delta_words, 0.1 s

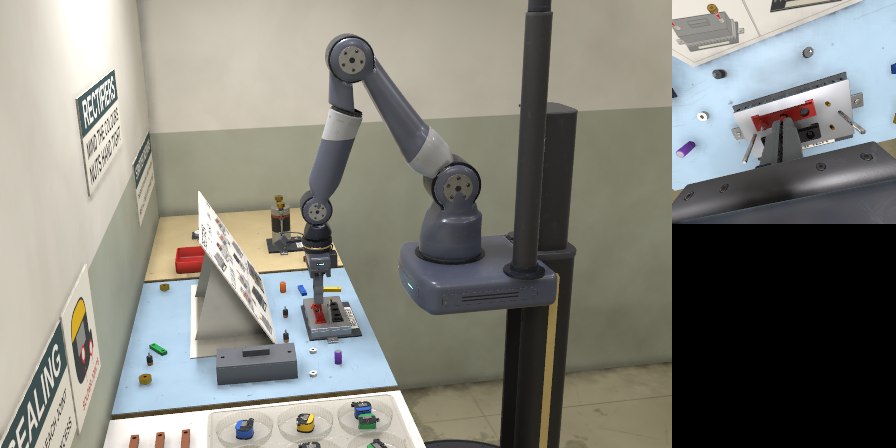R -58 702 1595, -1 100 0, -15 0 99, 3. Base. Camera 771, -1 31 95, 100 2 0

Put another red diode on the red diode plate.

R left 1 down 7 tipaway 0 close 2 B500500500
